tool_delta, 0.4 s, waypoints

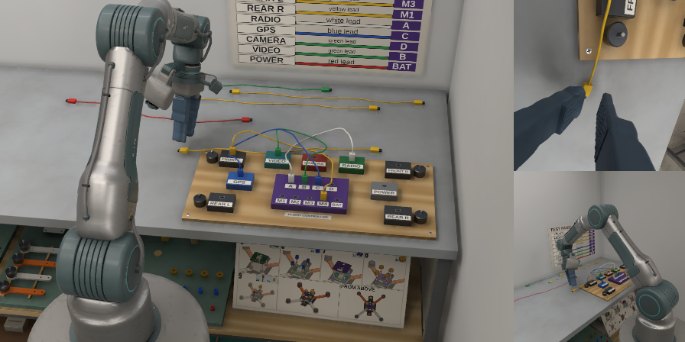R -209 1131 1453, -15 93 -35, -37 -38 -85, 19. Base. Camera 1964, -2 65 76, 100 3 0

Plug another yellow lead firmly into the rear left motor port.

R499493523500500499500 B500500500
